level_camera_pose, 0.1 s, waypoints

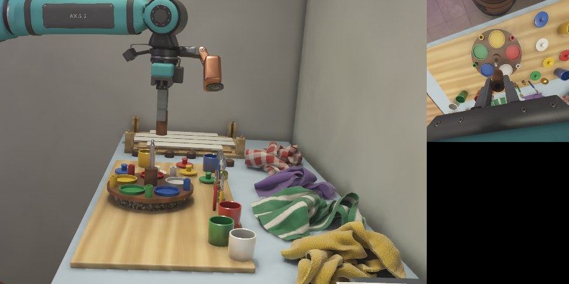R -106 206 1178, 0 100 0, 0 0 100, 25. Camera 428, 1 22 98, 100 -7 0
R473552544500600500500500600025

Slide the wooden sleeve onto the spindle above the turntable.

R469553544500600500500500600000
